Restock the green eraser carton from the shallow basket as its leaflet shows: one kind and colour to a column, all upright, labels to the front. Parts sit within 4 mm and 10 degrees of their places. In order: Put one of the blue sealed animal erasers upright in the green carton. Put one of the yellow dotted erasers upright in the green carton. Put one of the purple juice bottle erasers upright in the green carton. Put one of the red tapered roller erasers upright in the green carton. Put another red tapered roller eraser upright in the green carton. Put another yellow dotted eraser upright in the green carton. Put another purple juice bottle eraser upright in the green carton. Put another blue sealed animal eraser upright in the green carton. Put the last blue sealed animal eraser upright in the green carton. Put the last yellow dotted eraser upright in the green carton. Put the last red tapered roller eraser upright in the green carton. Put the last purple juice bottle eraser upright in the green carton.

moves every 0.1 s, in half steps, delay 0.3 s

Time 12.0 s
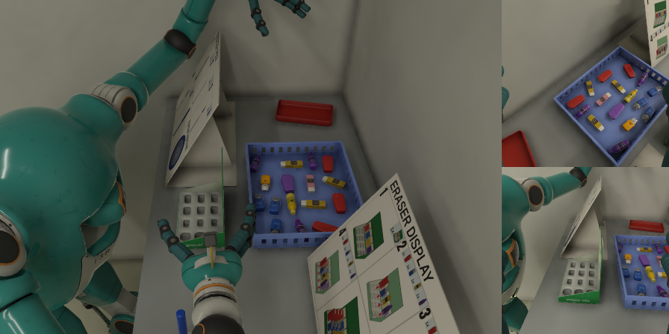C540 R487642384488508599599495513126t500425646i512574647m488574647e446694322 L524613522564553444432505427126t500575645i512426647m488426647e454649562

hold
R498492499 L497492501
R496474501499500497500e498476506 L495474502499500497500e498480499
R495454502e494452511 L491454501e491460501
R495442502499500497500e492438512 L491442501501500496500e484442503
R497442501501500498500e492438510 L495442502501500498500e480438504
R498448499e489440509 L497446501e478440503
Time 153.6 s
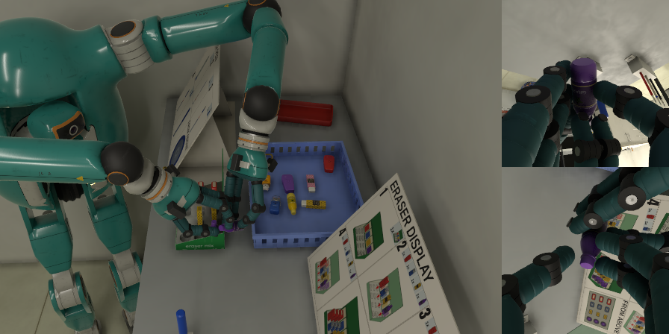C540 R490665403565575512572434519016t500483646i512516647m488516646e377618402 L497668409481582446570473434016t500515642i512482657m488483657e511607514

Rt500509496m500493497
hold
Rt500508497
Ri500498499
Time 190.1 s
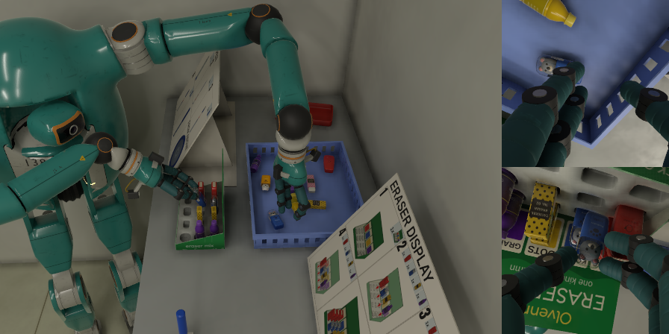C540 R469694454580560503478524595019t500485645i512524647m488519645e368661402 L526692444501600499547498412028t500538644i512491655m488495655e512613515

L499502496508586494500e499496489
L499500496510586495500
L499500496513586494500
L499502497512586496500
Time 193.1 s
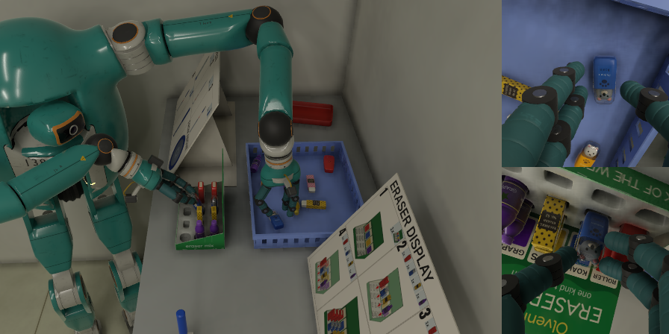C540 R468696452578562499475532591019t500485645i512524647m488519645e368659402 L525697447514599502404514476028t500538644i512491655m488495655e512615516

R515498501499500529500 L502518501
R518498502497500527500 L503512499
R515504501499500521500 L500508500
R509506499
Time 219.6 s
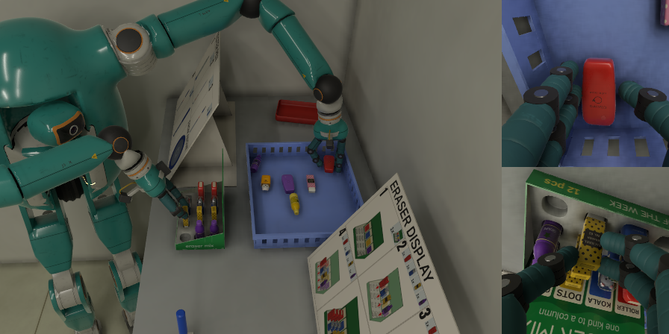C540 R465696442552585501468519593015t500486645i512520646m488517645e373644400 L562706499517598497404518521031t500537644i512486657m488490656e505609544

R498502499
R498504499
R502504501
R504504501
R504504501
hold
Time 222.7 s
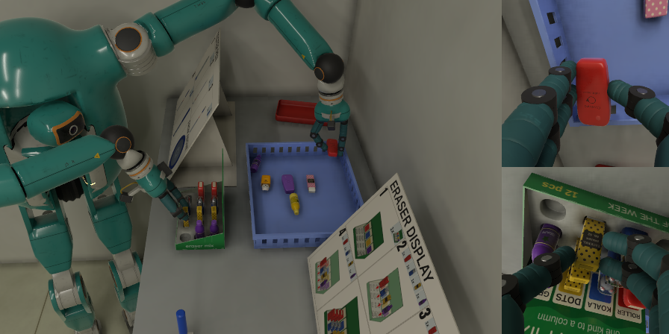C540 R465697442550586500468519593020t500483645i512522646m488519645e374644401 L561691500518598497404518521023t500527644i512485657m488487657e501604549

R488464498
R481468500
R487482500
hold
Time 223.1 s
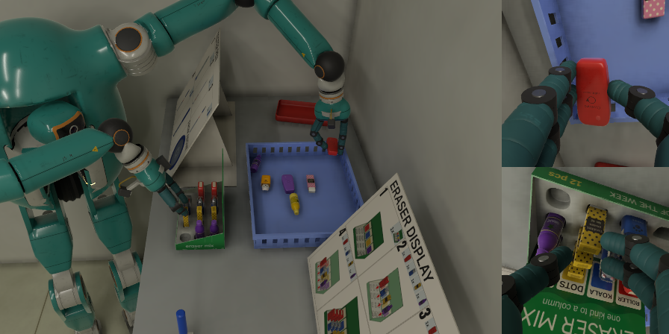C540 R465692442550586499468519593023t500480645i512520646m488520646e374641400 L561690499518598497404518521023t500527644i512485657m488487657e501604549

R500500500
Rm500501500
R500498500t500495500i500504500m500505500 L500498500
R494492498503502499500t500494500i500506500m500506500 L496490494497496501500
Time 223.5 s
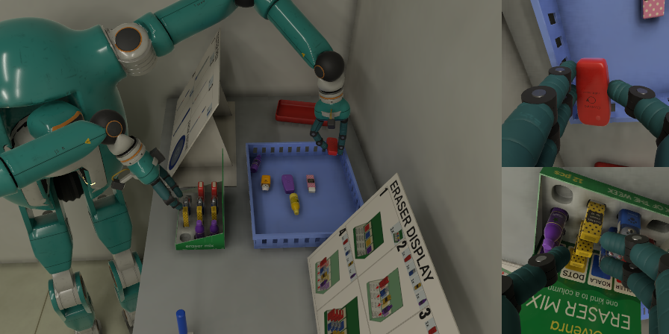C540 R462687442550586499469519593024t500479645i512520646m488520646e373638398 L561690499518598497404518521023t500527644i512485657m488487657e501604549

R492486493504508499500 L488480485495488502500
R498478482515520499500 L471472462488468504500
R506470470527532496500 L454468438478448507500
R516468459537542498500 L438468415473434512500
R526468454543548498500 L431470405471424518500
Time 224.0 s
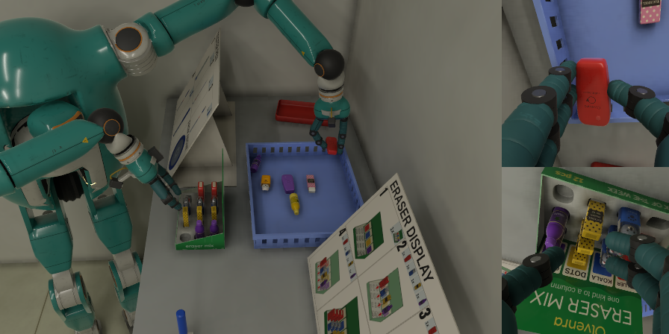C540 R461686441551586500471518594034t500474646i512525646m488525646e372638398 L560688498517598496403517517023t500527644i512485657m488487657e501603550

R531470453545552498500 L429474400469420521500
R531472453545552498500 L429474398469420523500
R531472453544550500500 L431474398472420526500
R529470453546550501500 L431474398473420529500
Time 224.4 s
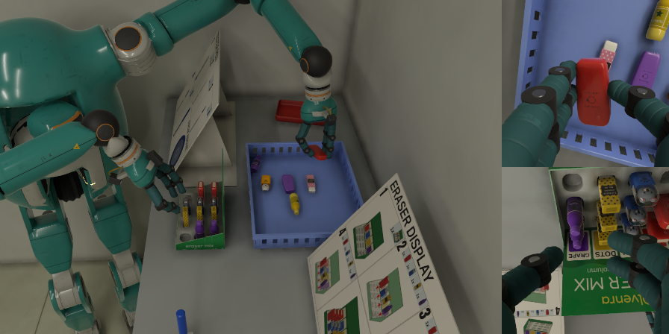C540 R464679433553584506500493600036t500473646i512526646m488526646e368640396 L547681481513598485405508469023t500527644i512485657m488487657e500602550

R529470453547548503500 L432476396474422533500
R531472453547548505500 L432478396473422535500
R531472453547548505500 L431480398476422538500
R531470453547548505500 L431482398477424543500e521516450
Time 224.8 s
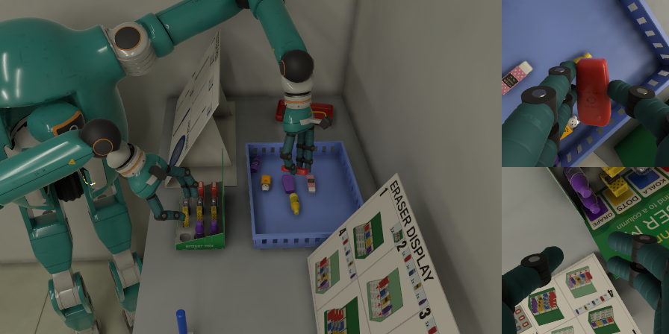C540 R471672423557581513537461584036t500473646i512526646m488526646e368643396 L532675459508595471440481422023t500527644i512485657m488487657e503604545

R529470453548546508500 L429484398476426545500e519512445
R529470453547546510500 L427486399478428545500
R530474455547544510500 L427494405481432549500
R531478460543540510500 L430496413484436547500
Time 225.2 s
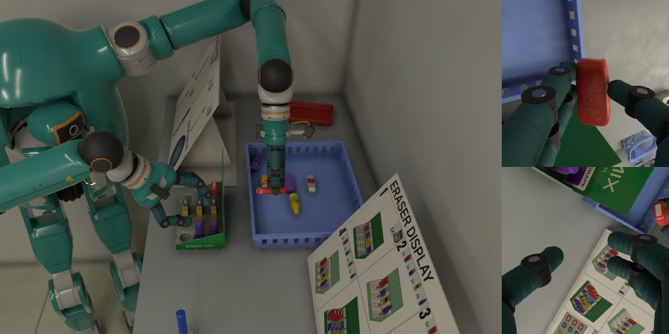C540 R477666413560577521563438547036t500473646i512526646m488526646e371643398 L516671437502590457500457410023t500527644i512485657m488487657e508608536

R531492472533530509500 L446498435488452536500
R529506489521520505500 L465498459492470523500
R529518501 L485500482496486511500
R527524509
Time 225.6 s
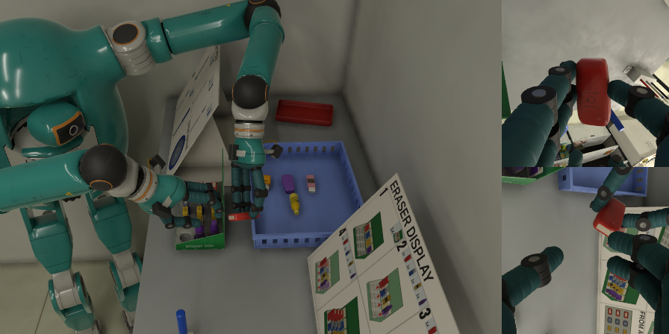C540 R483660403562573528576435501036t500473646i512526646m488526646e378638402 L500669416497583445557456431023t500527644i512485657m488487657e511611522

R520522509
R511514506
R504506501 L500500500
hold
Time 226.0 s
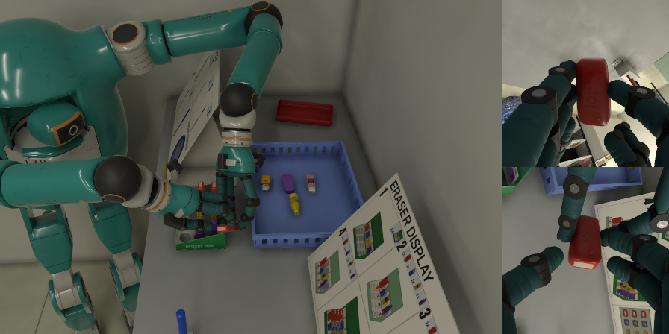C540 R490663403563572530577438488036t500473646i512526646m488526646e384637408 L495668410496581442571461441023t500527644i512485657m488487657e512613518

hold
hold
Rt500504501m500497501
Rt500507499m500493498
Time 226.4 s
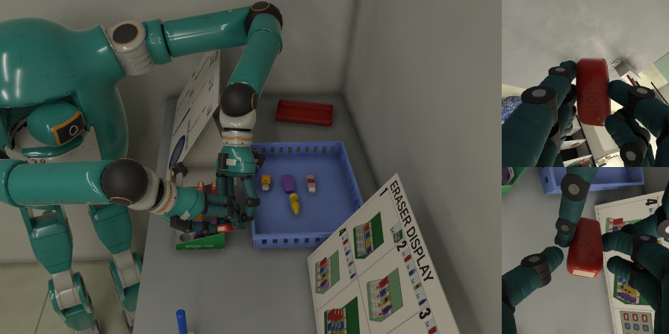C540 R491665403563572530577438488036t500473646i512526646m488526646e385637409 L496668411496581442571461441023t500527644i512485657m488487657e512613518

Rt500508499m500493498
Rt500508499m500493498
Rt500507499m500493498
hold
hold
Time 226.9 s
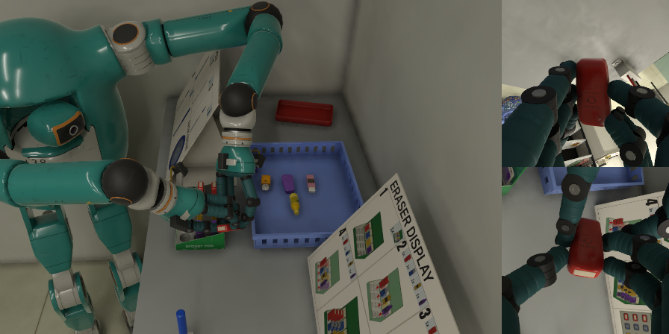C540 R491665403563572530577438488028t500479646i512526646m488521645e385637409 L496668411496581442571461441023t500527644i512485657m488487657e512613518

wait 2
Lt500504499
hold
Lm500503499
Lt500502500m500503499
Lt500501500
hold
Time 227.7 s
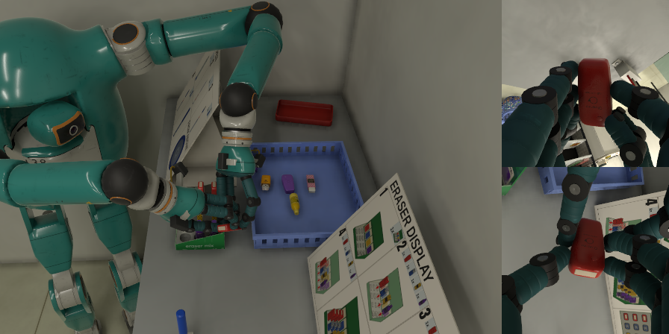C540 R491665403563572530577438488027t500480646i512526646m488522645e385637409 L496668411496581442571461441025t500530644i512487657m488489656e512613518

hold
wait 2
L499494508
R496498501 L501488522
R485494507494494498500 L505484546503502499500
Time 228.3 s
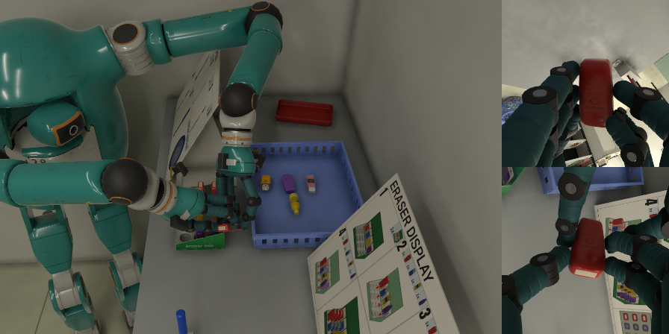C540 R491665403563572530577437488027t500480646i512526646m488522645e385637409 L496668411496581442570461441026t500532644i512487656m488489656e512613518

R471494516485484495500 L510484571508508494500
R454502537468470489500 L516494596514516490500m500501500
R440514560454454486500e439536456 L521506611520524486500
R432522576446444486500 L524518622525528483500
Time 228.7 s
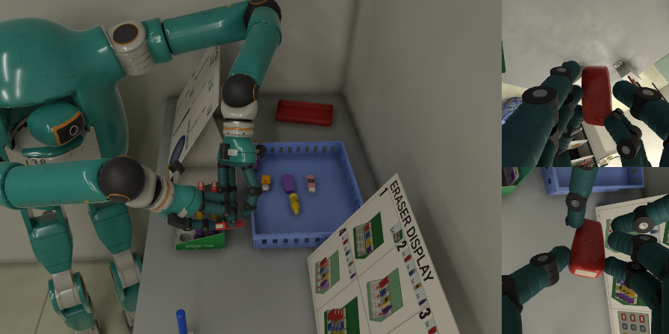C540 R490665404563572530577437490027t500480646i512526646m488522645e383638407 L496666416496581442570461440025t500532644i512487656m488491655e511611523

R433526585440438484500 L522526628529530484500
R434530589439434486500 L519534629530532485500
R437528593439432486500 L516536628530534487500
R442528594441432488500 L514540627529534489500e459482558
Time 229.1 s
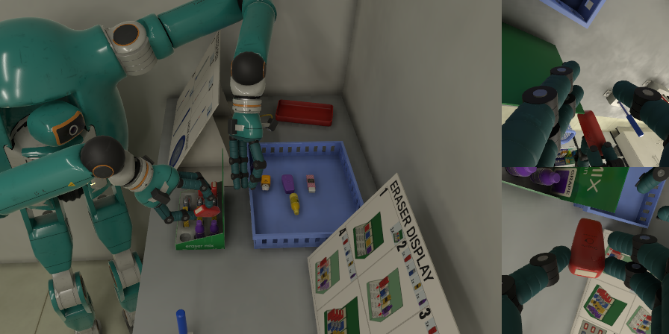C540 R476668418561576524564435541027t500480646i512526646m488522645e372645399 L501668443497590456553464423025t500532644i512487656m488491656e506605540

R446530596442432491500 L514542627529534491500e459484552
R454532598444432491500 L516540628529536491500e459482545
R466532600446432492500 L518538627530534493500e462482538
R483544587454442493500 L516540607527528496500
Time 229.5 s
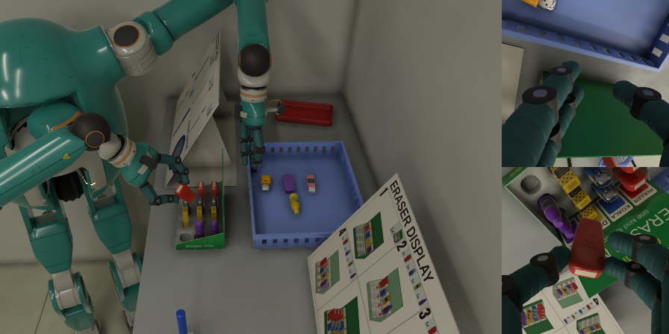C540 R463674438558580518525462589027t500480646i512526646m488522645e365647396 L505677471498597477528479407025t500532644i512487656m488492656e497600554

R498552567467458491500 L515542579520522498500
R512552540484476492500 L510534546511514498500
R518550517496490494500 L504524518
R513538505501498496500 L501514504
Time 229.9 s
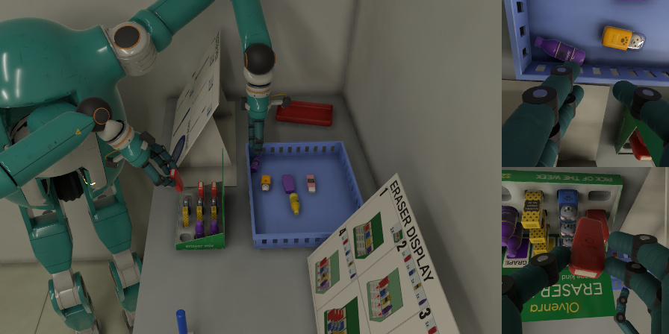C540 R458683458556582513479499598027t500480646i512526646m488522645e371644398 L509686496499600496505496400025t500532644i512487656m488492656e489596563

R508522503
R504510501
hold
hold
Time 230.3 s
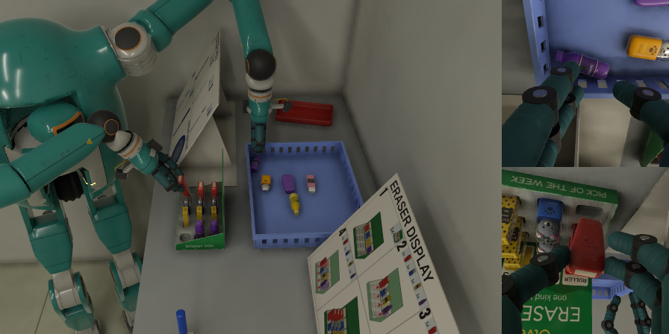C540 R461692462558580514472504596027t500480646i512526646m488522645e374649401 L510690500500600500501500400025t500532644i512487656m488492656e488596563

hold
L499508497500502500500
L497516497
L497528497500502500500
L497536497500502500500
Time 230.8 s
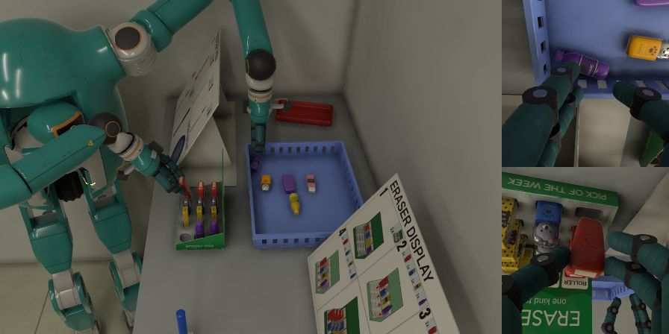C540 R461693462558580514472503596027t500480646i512526646m488522645e374649402 L510690500500600500501500400025t500532644i512487656m488492656e488596563

L499536497
L501532498
L500524500
L499514502
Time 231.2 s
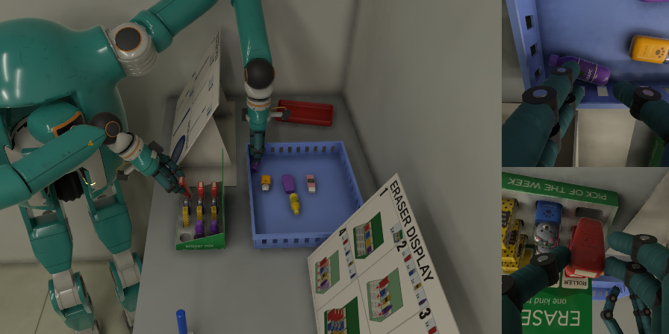C540 R461693462558580514472503596027t500480646i512526646m488522645e374649402 L509697500500600500500500400025t500532644i512487656m488492656e491597560

hold
L500508500
L505508498i500499500m500498501
L512506496
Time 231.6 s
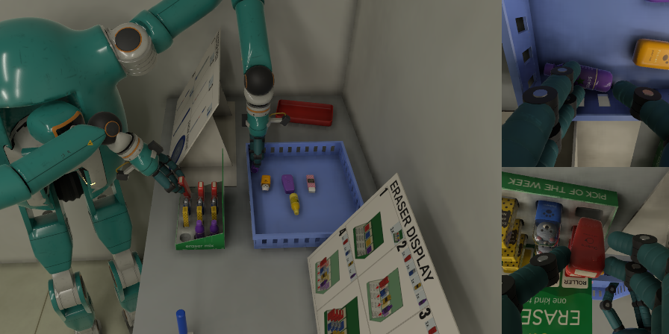C540 R461693462558580514472503596027t500480646i512526646m488522645e374649402 L509700500500600500500500400024t500532644i512488656m488493655e493598558

L516504495
L518504496m500499500
L518506496m500501500
L516506495m500501500
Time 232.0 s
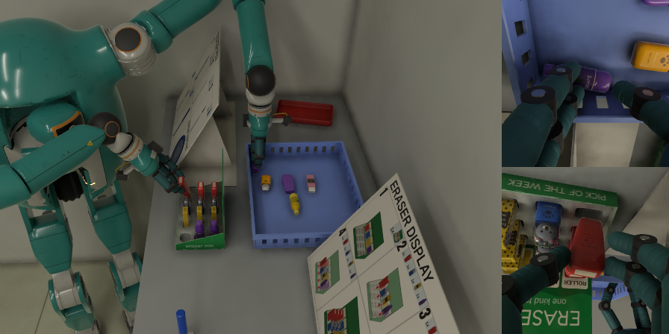C540 R461693462558580514472503596027t500480646i512526646m488522645e374650402 L511700499500600500500500400025t500532644i512487656m488492656e494598558

L515506494
L515506494
L516506495
L516506495m500501500
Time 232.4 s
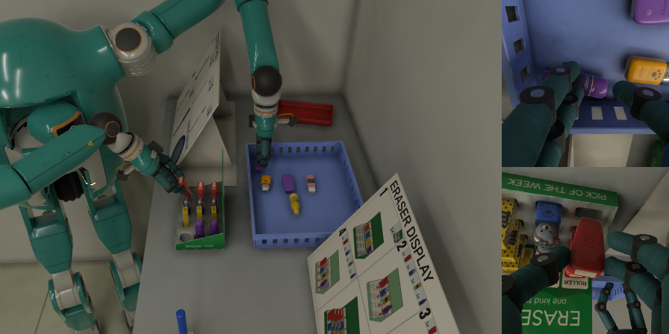C540 R461693462558580514472503596027t500480646i512526646m488522645e374650402 L514700498500600500500500400025t500532644i512487656m488492656e495599557

L515508494
L513508494
L508508496
Lm500501500
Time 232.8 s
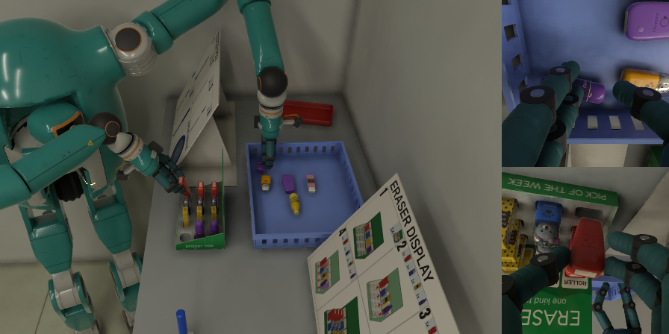C540 R461693462558580514472503596027t500480646i512526646m488522645e374649402 L518700497500600500500500400025t500532644i512487656m488491656e496600556

L500500500500500500500
L500490500m500499500
L500482500
L500476500
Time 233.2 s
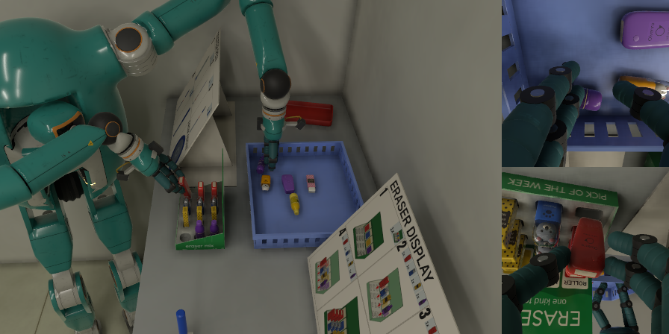C540 R461693462558580514472503596027t500480646i512526646m488522645e374650402 L519701496500600500499500400025t500532644i512487656m488492656e497600554

L499466497501492503500
L496462499502480505500
L494472500506460508500
L490486499511442512500
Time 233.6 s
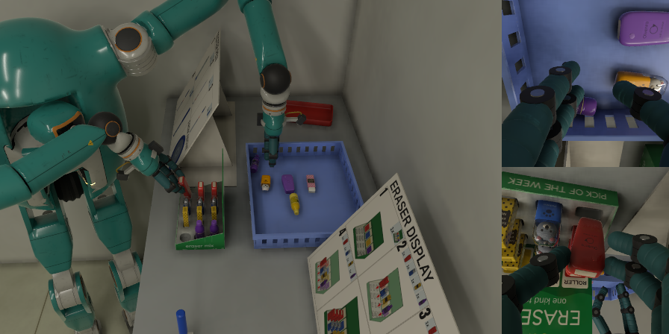C540 R461693462558580514472503596027t500480646i512526646m488522645e374649402 L519696497500600500500500400025t500532644i512487656m488492656e496599556

L488496498516430516500
L485502499518426517500
L485504499521424513500
L485502499523424512500
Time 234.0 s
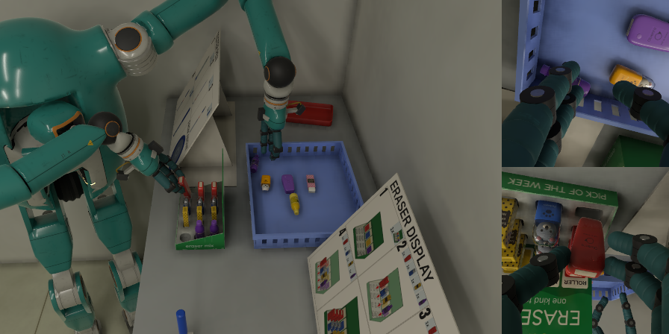C540 R461693462558580514472503596027t500480646i512526646m488522645e374649402 L517691496492600505533507406025t500532644i512487656m488491656e495599556

L486502497526426511500
L487502500527432509500
L491502501521450505500
L494502500513470505500
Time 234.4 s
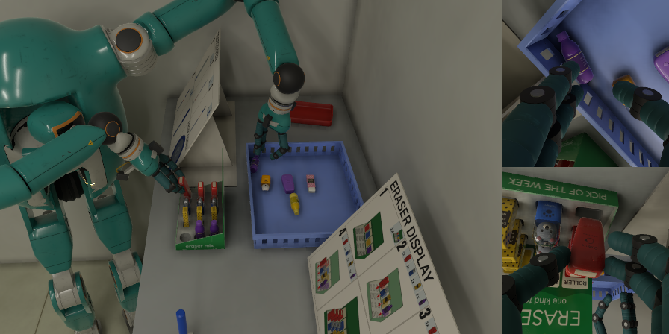C540 R461693462558580514472503596027t500480646i512526646m488522645e374649402 L513691496477597512577525441025t500532644i512487656m488491656e499601551

L496502499508484503500
hold
hold
hold
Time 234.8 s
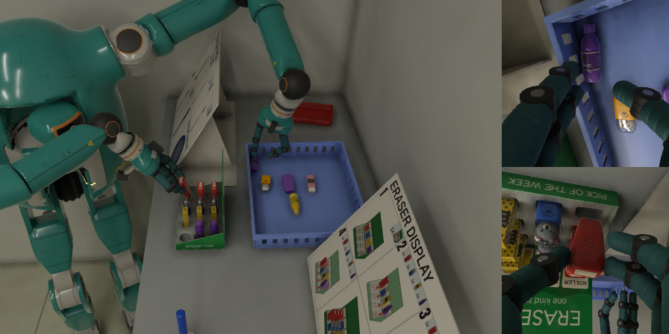C540 R461693462558580514472503596027t500480646i512526646m488522645e374649402 L511692497468593516590535473025t500532644i512487656m488491656e502603548

R499506497501496496500 L501504509497498501500
R499512497500496494500 L501510517497494503500
R497514497499498496500 L499516527496490507500
R498510499 L499522534493486508500e489498520
R498506499 L500526532496488507500
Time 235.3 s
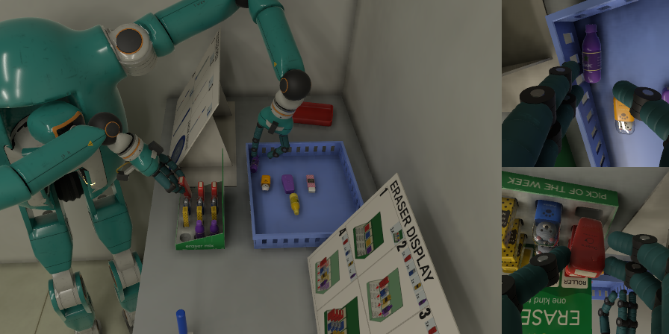C540 R461693462559580515471503596027t500480646i512526646m488522645e373650401 L511692497468593515590535475025t500532644i512487656m488491656e502603548

R497504501 L497526520496492505500
R496504499499500502500 L496526511
R498502499498500506500 L499524504
R503502503494500511500 L499518502500500500500
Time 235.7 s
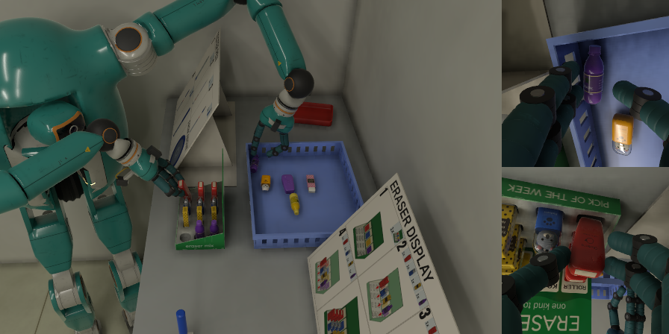C540 R461695461560578515471504595027t500480646i512526646m488522645e372652401 L511696503462592510590539481025t500532644i512487656m488491656e500603551

R510500508490502516500 L500510500
R514502507489502520500 L503504499499500497500
R515502505490502522500 L507500498499500496500
R513506505491500520500 L509498499500500494500
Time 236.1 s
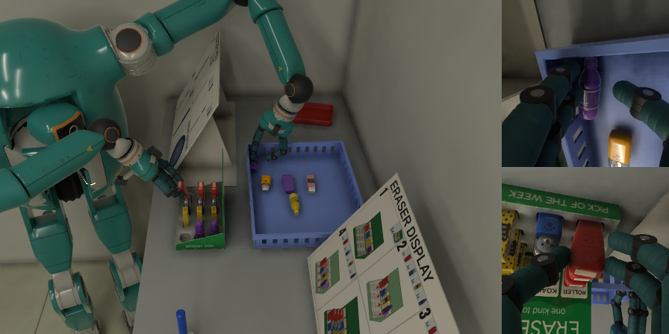C540 R460696461557581514470505595027t500480646i512526646m488522645e374650402 L511701505460591508590541483025t500532644i512487656m488491656e501604550

R511508504490500516500 L511498498499500491500
R506508502494500511500 L511498498499500491500
L511498498499500491500
R500502500 L511500498498500493500
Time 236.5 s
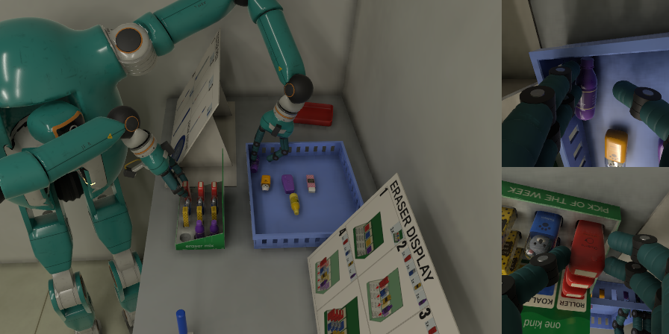C540 R463697463544590507470507595027t500480646i512526646m488522645e383644408 L512701504463592507591538482026t500532644i512487656m488490656e500603551

L511500498498500493500
L511500499498500493500
L506500500500500494500
L504500499
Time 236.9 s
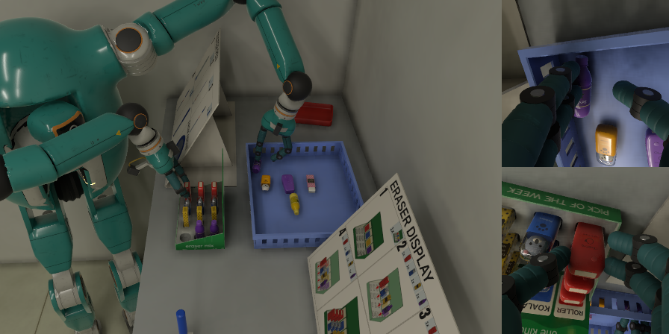C540 R463698463540592505470508595027t500480646i512526646m488522645e385643411 L514701504468595506593532482026t500532644i512487656m488490656e500603552

L504500499499500497500
L503500499
hold
L500498500
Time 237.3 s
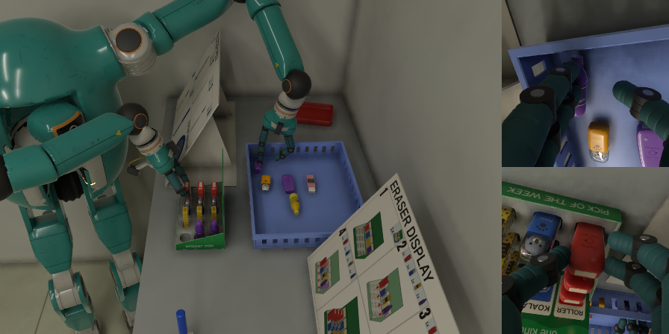C540 R464698463540592505470508595027t500480646i512526646m488522645e385643411 L516701504472596505594528482026t500532644i512487656m488490656e499602552

L500496500
L496490499
L491488501
L476488502501500503500
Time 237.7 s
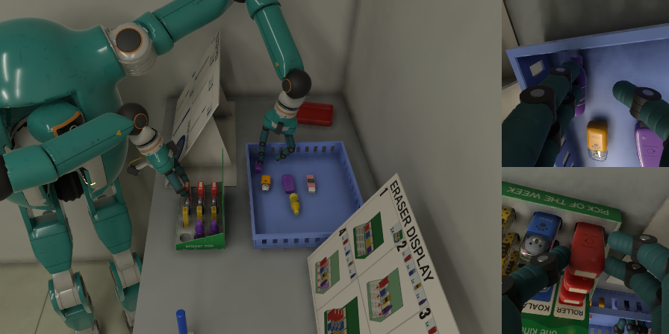C540 R464698463540592505470508595027t500480646i512526646m488522645e385643411 L516701503473596505594528482025t500532644i512487656m488491656e499602552

L463490502502500507500
L472494501
L490498499501500503500
L500500500
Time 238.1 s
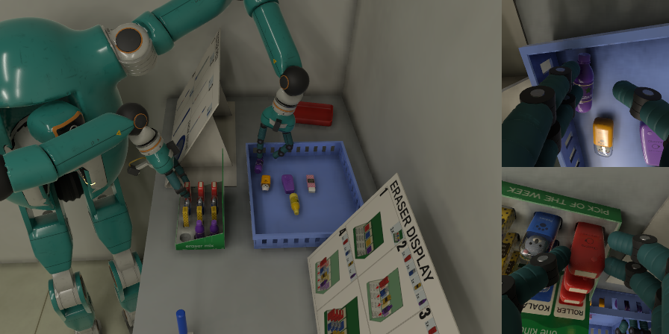C540 R464698463540592505470508595027t500480646i512526646m488522645e385643411 L514698504472596505594528482025t500532644i512487656m488491656e497601554

hold
Rt500504499m500495499
R500502500501500498500t500501500m500498500 L500508500499502502500
Rt500499500i500501500m500501500 L500516500
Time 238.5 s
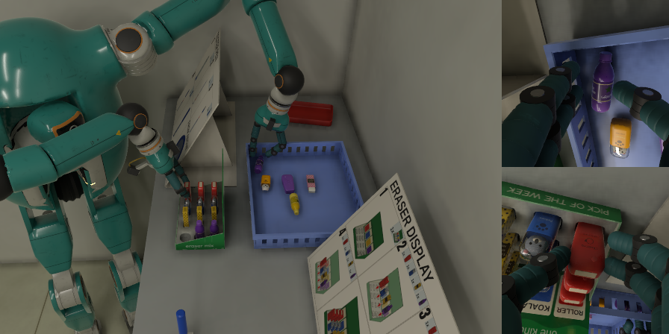C540 R464698463540592505470508595027t500480646i512526646m488522645e385643411 L510697504470595506593531482025t500532644i512487656m488491656e497600554

R499502502t500498500i500503500m500502500 L502522501501502503500
Rt500497500i500504500m500503500 L501524503
R501500503t500497500i500501500 L499524502
R501498503i500497500m500501500 L500522500499500497500
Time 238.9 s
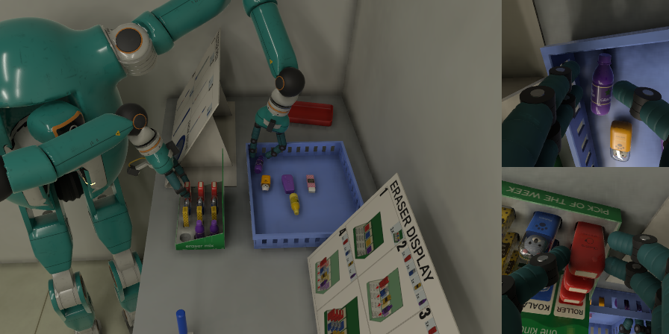C540 R464698463540591505470508595028t500479646i512526646m488523646e385643410 L510699504469595506593531481025t500532644i512487656m488491656e498601554

R499490502t500498500m500499500 L503514497
R500482500t500497499m500499500 L506504494499500496500
R498472495i500499500m500500501 L507500492499502496500
R495466490t500498500m500501501 L506500489499504496500
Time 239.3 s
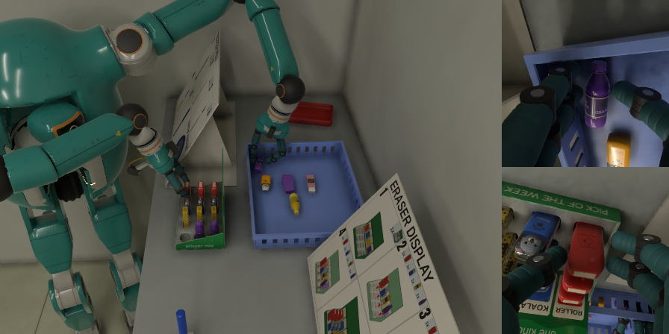C540 R464698463540591505470508595034t500476646i512528646m488525646e385643411 L510704504469595506593532481025t500532644i512487656m488491656e500603552

R489464488t500499500 L503502484499506496500
R482470490m500501500 L496502480498508495500
R487482495 L493502477499508496500
L494500481499508497500
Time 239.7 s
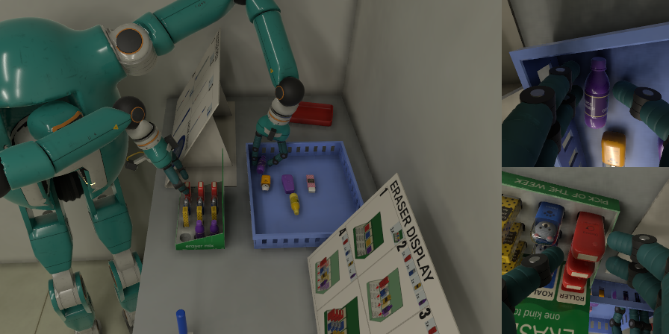C540 R463692463541591505470508595035t500473645i512526646m488525646e385640409 L512705503472596506593529479025t500532644i512487656m488491656e500603551

R500500500 L498500489
hold
hold
hold
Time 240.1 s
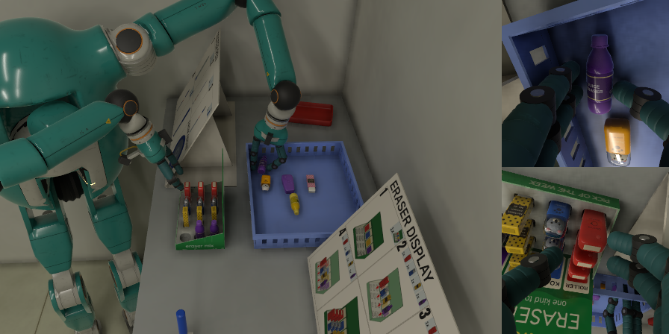C540 R461688461541591505470508595036t500473645i512526646m488526647e383638407 L511705498475597507593526473025t500532644i512487656m488491656e501604549

Lt500493500
hold
Lt500493500
Lt500493499
Lt500491498
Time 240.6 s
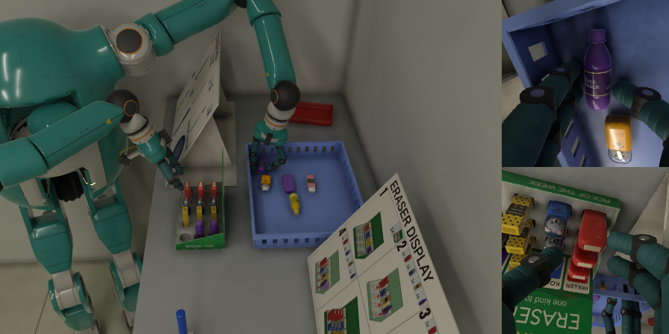C540 R461688461540591505470508595036t500473645i512526646m488526647e383638407 L511705498475597507593526473024t500530644i512487656m488491656e502604549

Lt500492498i500501500
Lm500503499
Lt500497499i500504499m500506499
hold
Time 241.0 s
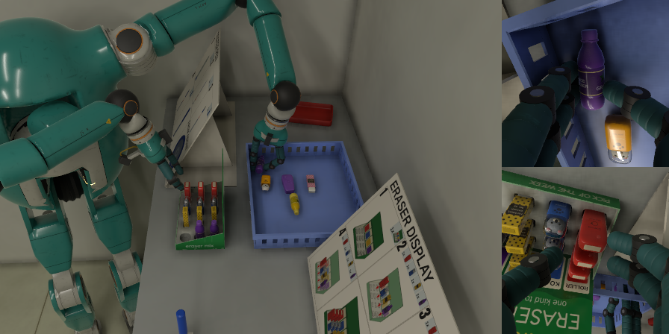C540 R461688461540591505470508595036t500473645i512526646m488526647e383638407 L511705498475597507593526473018t500523644i512487656m488490656e502604549

Lt500498500
hold
hold
L503496499
